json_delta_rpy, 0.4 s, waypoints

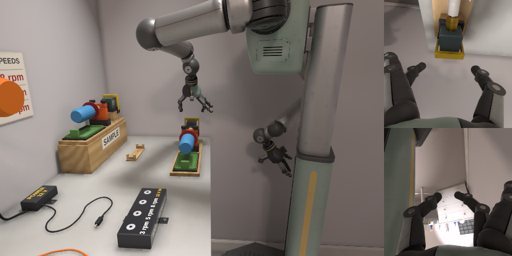R -40 -223 717, -61 -17 -78, 10 -99 14, 25, tips 0 -22 145, 23 102 129, 0 21 146, -23 101 131. L 446 -140 1011, 14 -37 -92, 94 34 1, 93, tips 0 58 145, 23 -97 134, 0 -53 146, -23 -97 134. Base. Camera -33 945 1241, 39 -88 -27, -91 -40 -1

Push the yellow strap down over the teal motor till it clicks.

{"right": {"position": {"x": 0.1, "y": -0.1, "z": -0.1}, "rotation": {"roll": -0.1, "pitch": -0.1, "yaw": 0.0}, "thumb": {"thumb_x": 0.0, "thumb_y": -0.2, "thumb_z": -0.4}, "index": {"index_x": 0.0, "index_y": -0.6, "index_z": 0.8}, "middle": {"middle_x": 0.0, "middle_y": 0.5, "middle_z": -0.2}, "ring": {"ring_x": 0.0, "ring_y": 2.3, "ring_z": -2.2}}, "left": {"position": {"x": -22.8, "y": 24.9, "z": 52.4}, "rotation": {"roll": 0.1, "pitch": 0.1, "yaw": 0.0}, "grip": 0.71, "thumb": {"thumb_x": 0.0, "thumb_y": -3.5, "thumb_z": -0.4}, "index": {"index_x": 0.0, "index_y": -4.3, "index_z": -4.2}, "middle": {"middle_x": 0.0, "middle_y": 0.1, "middle_z": 0.0}, "ring": {"ring_x": 0.0, "ring_y": -4.3, "ring_z": -4.2}}, "base": {"forward": 0.0, "left": -0.1, "turn_left": 0.0}}
